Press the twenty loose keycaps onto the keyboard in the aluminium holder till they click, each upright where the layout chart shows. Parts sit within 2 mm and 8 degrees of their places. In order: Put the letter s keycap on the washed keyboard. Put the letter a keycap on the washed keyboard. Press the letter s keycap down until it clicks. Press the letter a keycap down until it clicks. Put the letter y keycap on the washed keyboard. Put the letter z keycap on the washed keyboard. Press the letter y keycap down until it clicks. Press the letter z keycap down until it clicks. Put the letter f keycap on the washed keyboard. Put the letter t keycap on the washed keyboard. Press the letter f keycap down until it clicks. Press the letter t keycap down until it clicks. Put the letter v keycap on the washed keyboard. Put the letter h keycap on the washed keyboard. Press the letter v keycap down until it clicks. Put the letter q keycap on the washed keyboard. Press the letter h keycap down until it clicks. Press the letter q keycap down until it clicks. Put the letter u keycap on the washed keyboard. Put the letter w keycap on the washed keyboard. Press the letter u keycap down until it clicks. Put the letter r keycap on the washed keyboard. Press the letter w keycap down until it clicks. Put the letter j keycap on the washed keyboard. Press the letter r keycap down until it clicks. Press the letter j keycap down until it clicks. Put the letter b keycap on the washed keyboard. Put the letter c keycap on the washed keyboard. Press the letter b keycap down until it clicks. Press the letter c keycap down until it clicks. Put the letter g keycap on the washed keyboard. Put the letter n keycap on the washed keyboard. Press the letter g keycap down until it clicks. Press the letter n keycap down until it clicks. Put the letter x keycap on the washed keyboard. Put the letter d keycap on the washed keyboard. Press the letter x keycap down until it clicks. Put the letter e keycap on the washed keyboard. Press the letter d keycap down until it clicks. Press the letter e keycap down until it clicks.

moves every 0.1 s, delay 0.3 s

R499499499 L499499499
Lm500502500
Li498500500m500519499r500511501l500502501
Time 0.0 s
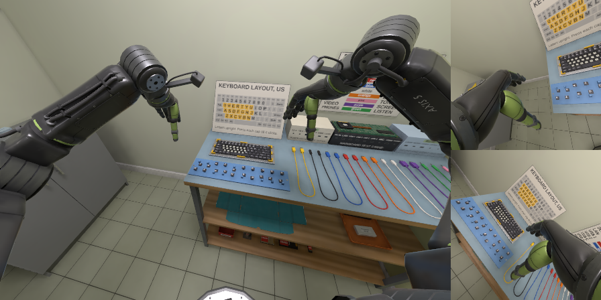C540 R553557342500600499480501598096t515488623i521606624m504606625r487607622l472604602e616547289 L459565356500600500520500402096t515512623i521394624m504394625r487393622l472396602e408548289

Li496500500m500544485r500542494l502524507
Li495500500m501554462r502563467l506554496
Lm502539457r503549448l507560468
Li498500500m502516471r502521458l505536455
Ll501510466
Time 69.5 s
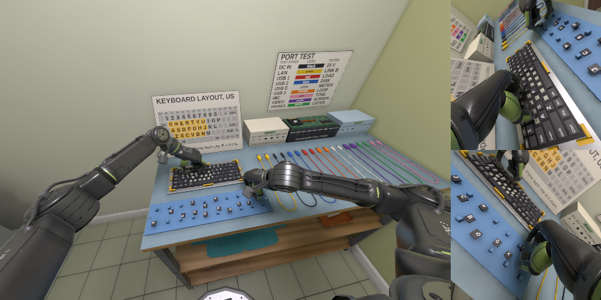C540 R525625332500600500463500593012t517528607i517566608m506544574r490540566l479539560e610579291 L466624360499600499403499477014t517474606i517432608m507456574r490459566l479461560e414577289

R500499499500514499500
R500499499500508499500
hold
hold
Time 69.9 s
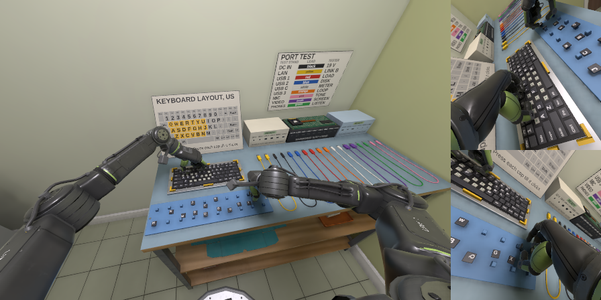C540 R525625331500600500499500600012t517528607i517566608m506544574r490540566l479539560e603585296 L466624360499600499403499477014t517474606i517432608m507456574r490459566l479461560e414577289

R499499499500500500500
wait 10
R499501499
R499503499
R499505499500501500500
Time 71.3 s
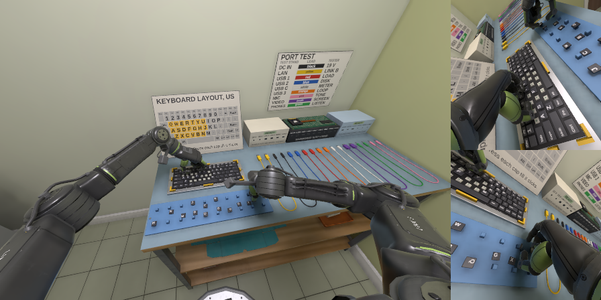C540 R525625331500600500503500600012t517528607i517566608m506544574r490540566l479539560e600586297 L466624360499600499403499477014t517474606i517432608m507456574r490459566l479461560e414577289

R499506499
R499505499
R500504498t500505500i500495500
R500502499
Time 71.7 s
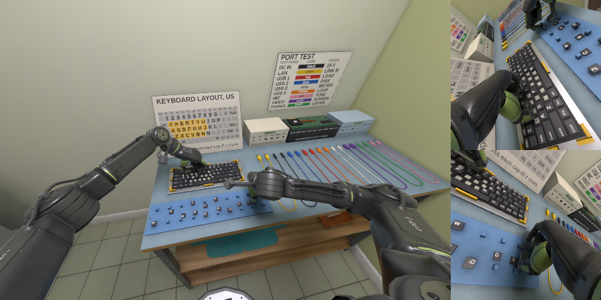C540 R525627331500600500504500600012t517528607i517566608m506544574r490540566l479539560e600587297 L466624360499600499403499477014t517474606i517432608m507456574r490459566l479461560e414577289

R500501499i500495500
Ri501495500
Rt500501500i500495500
Rt500502500i500500499
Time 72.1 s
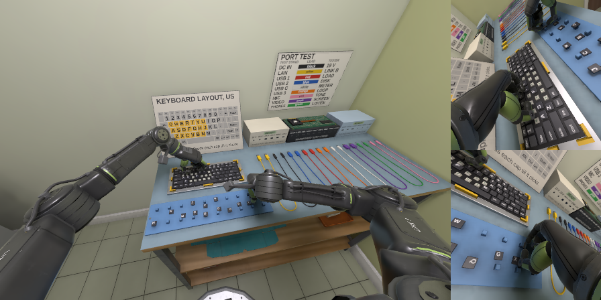C540 R525629331500600500504500600006t517532607i518562608m506544574r490540566l479539560e600588296 L466624360499600499403499477014t517474606i517432608m507456574r490459566l479461560e414577289

Rt500500499i500499499l500500499
Rt501502498i501496498m500500497r500500497l500500498
Rt501503498i501495498l500500497
Rt501503498m500500497r500500497
